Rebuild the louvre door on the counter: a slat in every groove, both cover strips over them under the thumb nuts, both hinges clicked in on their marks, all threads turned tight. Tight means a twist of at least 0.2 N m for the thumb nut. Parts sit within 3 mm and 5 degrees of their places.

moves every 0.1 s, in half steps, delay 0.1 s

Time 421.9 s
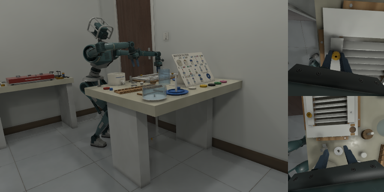C513 R476537751518596522576501436048e406488694 L537566848500600499541499409024e477505894

L500500500501600501500
L500500500501578501510
L500500500500518500509
L500500500501456499500
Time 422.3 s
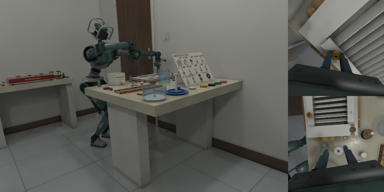C513 R476537751518596522576501436048e406488694 L537566848500600499472499404028e477506894

L499500501501414499500e501496499
L500500500500394500500
L500500500499388499500
L500500500499386499500e501498501
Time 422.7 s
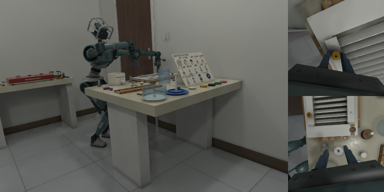C513 R476537751518596522576501436048e406488694 L536566848501600500521499402033e477505894

L500498500500386500500
L500498500500386500500
L500500500500388500500
L500502500500388500500
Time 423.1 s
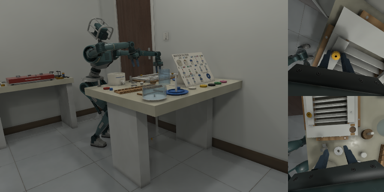C513 R476537751518596522576501436048e406488694 L537566848501600499586499449033e477506894

L500500500499386499500e500500500
L500500500499386499500
L500500500499386499500e500498500
L500504500500386500500
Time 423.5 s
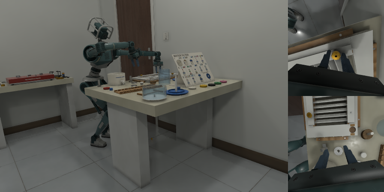C513 R476537751518596522576501436048e406487694 L537566848501600499596499527033e476506894

L500500500500388500500
L500500500500388500500e500498500
L500500500499386499500
L500500500499386499500
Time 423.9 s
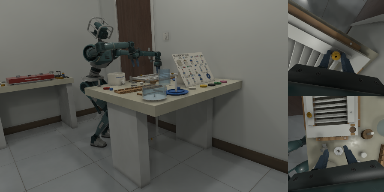C513 R476537751518596522576501436048e406487694 L536567848500600500547500589033e476506894

L500500500500388500500
L500500500500388500500e501496499
L500500500500386500500
L501500501499386499500
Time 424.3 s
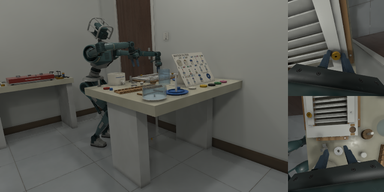C513 R476537751518596522576501436048e406488694 L536567848500600500467500595033e477507894

L500500500499386499500
L500500500499390499500e500500500
L500500500500400500500
L500500500500418500500
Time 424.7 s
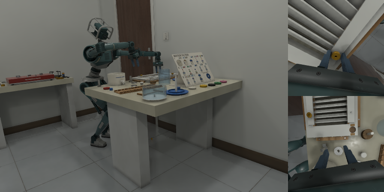C513 R476537751518596522576501436048e406488694 L536566848501600499409501541033e476507894

L499502499500452500500
L500500500500482500500
hold
hold
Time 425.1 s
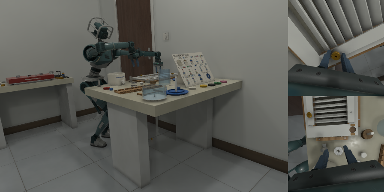C513 R476537751518596522576501436048e406487694 L536567848500600499400500504033e476507894

L500500500500532500467
L500500500500566500500
L500500500500592500500e501492501
L500500500500606500500
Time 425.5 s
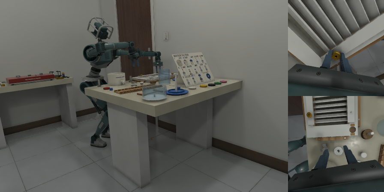C513 R476537751518596522576501436048e406487694 L536566848500600499403501525025e476507894

L500500500500612500500
L500500500501612501500
L500500500501614501500
L500500500501614501500e500496497
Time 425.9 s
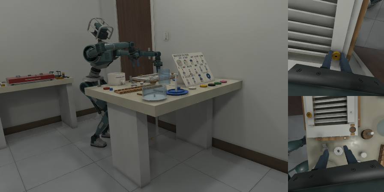C513 R476537751518596522576501436048e406488694 L537566848501600499449501586025e476507894

L500500500501614501500
L500500500501614501500
L500500500503612500500
L500500500503612500500e500496500
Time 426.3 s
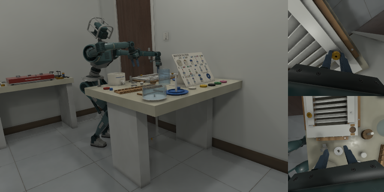C513 R476537751518596522576501436048e406487694 L536567848500600499528501596025e476507894

L500500500501614501500
L500498500501614501500
L500498500500614500500e500496500
L500498500500614500500
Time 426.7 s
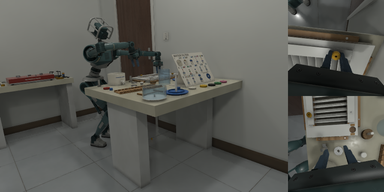C513 R476537751518596522576501436048e406488694 L536567848500600499589500546025e477507893

L500498500500614500500
L500498500500614500500
L500498500500612500500e500492503
L500498500500612500500
